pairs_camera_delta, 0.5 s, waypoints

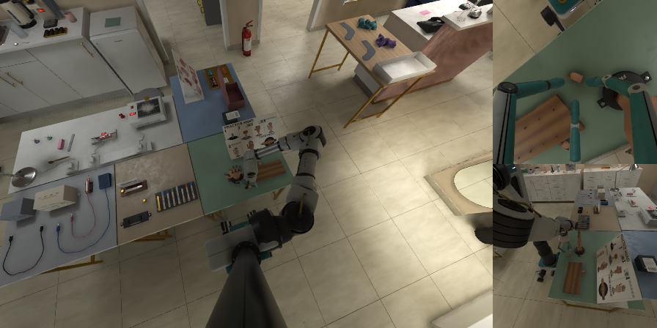R 26 140 1192, 0 40 92, -69 -66 29, 37, tips 0 -25 199, 22 13 200, -22 13 199. Base. Camera 1234, 0 -40 -92

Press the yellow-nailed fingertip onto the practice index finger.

position x=+5 y=+20 z=+31 rotation rx=+0.3 ry=-1.7 rz=-4.4 grip=+1 thumb thumb_x=+0 thumb_y=+0 thumb_z=+0 index index_x=+0 index_y=-1 index_z=+0 middle middle_x=+0 middle_y=+0 middle_z=+0 | base forward=+0 left=-1 turn_left=+0.0
